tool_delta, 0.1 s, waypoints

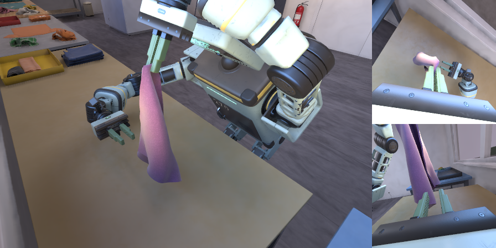R -184 436 491, 69 -3 -72, -72 0 -69, 26. L -72 185 447, -34 91 -25, -81 -15 57, 4. Base. Camera 626, 0 61 79, 100 0 0

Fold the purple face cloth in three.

R500500500500500500500 L500500500500500501497 B500500500
